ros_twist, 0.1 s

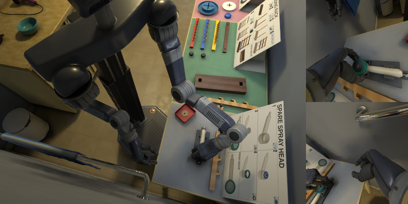R 386 -162 160, 62 45 -64, 58 -81 -1, 10, tips 15 29 124, 15 65 126, 7 43 74, -10 40 66, -22 39 59. L 509 36 56, 0 0 -100, 40 92 0, 62, tips 14 -8 124, 24 -86 126, 6 -85 125, -10 -42 56, -22 -42 51. Base. Camera 531 -224 1009, -37 26 -89, 69 72 -8

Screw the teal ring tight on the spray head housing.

right_twist: {linear: {x: 0.000, y: 0.000, z: 0.000}, angular: {x: 0.00, y: 0.00, z: 0.00}}
right_gripper: {position: 0.010}
right_thumb: {thumb_x: 0.000, thumb_y: 0.000, thumb_z: 0.000}
right_index: {index_x: 0.000, index_y: 0.000, index_z: 0.000}
right_middle: {middle_x: 0.000, middle_y: 0.000, middle_z: 0.000}
right_ring: {ring_x: 0.000, ring_y: 0.000, ring_z: 0.000}
right_little: {little_x: 0.000, little_y: 0.000, little_z: 0.000}
left_twist: {linear: {x: -0.003, y: 0.004, z: -0.001}, angular: {x: 0.00, y: 0.00, z: 2.11}}
left_gripper: {position: 0.064}
left_thumb: {thumb_x: 0.002, thumb_y: -0.011, thumb_z: 0.001}
left_index: {index_x: 0.000, index_y: 0.000, index_z: 0.000}
left_middle: {middle_x: 0.000, middle_y: 0.000, middle_z: 0.000}
left_ring: {ring_x: 0.001, ring_y: 0.001, ring_z: 0.022}
left_little: {little_x: 0.004, little_y: 0.003, little_z: 0.011}
cmd_vel: {linear: {x: 0.000, y: 0.000}, angular: {z: 0.00}}
